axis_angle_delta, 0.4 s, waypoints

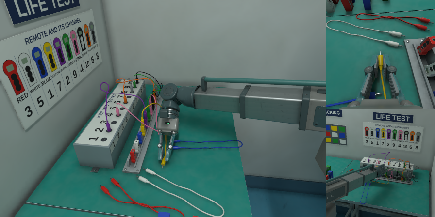R 131 669 19, -82 3 -57, 3 100 0, 10. Base. Camera -385 571 538, 83 15 -53, 16 -99 -4

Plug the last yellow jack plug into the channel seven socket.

position: 0.5 1.0 13.9; rotation: -0.01 -1.00 0.08 21.8; gripper: 0.1
base: 0.0 0.0 0.0
